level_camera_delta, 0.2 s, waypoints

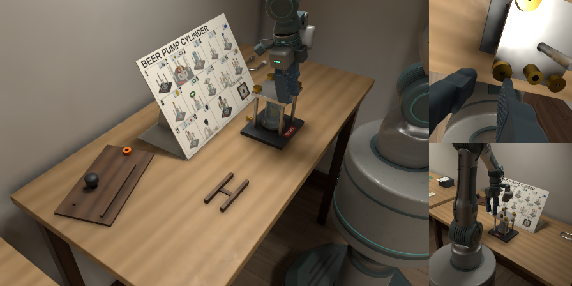R 207 519 872, 21 98 2, 55 -13 83, 32. Base. Camera 695, 0 62 78, 100 0 0

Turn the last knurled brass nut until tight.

R494505492499500499500 B500500500
